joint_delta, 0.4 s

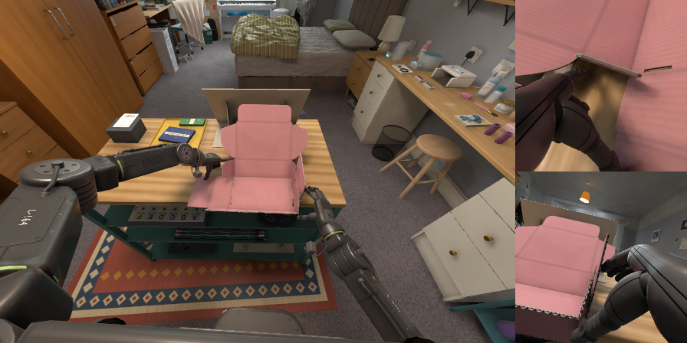R joints -17 28 -20 123 -30 -19 79, 450 -127 879, 62 49 -62, 77 -19 61, 81, tips 13 -7 104, 18 86 105, 3 86 105, -10 87 102, -23 86 87. L joints 74 38 -104 65 112 -25 -34, 625 196 810, 5 -4 -100, -71 70 -6, 78, tips 5 13 100, 22 -121 81, 5 -34 54, -8 -31 50, -18 -32 46. Torso joints 734. Base. Camera 128 2 1401, 65 3 -76, 5 -100 0

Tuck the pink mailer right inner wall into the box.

R607557434474597434487500t500500501i500500500m500501500r500500500l500500500 L430494616451579397266485t508495503m500501501r500500500l501500500 B500500500
